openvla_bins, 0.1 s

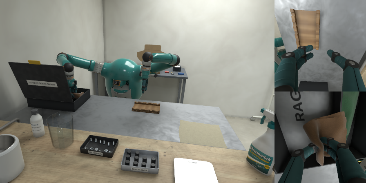R -508 29 1400, -3 87 49, 17 -48 86, 0, tips 0 -7 146, 12 8 147, -12 7 147. L 46 -12 1261, -10 93 36, -16 34 -93, 37, tips 0 28 145, 12 -27 147, -12 -26 147. Base. Camera 621, 3 -93 -36

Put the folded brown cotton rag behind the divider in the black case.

127 133 125 130 129 127 0 128 128 128 128 128 128 128 128 128 128 128 128 128 128 128 75 128 128 128 128 128 128 128 128 128 128 128 128
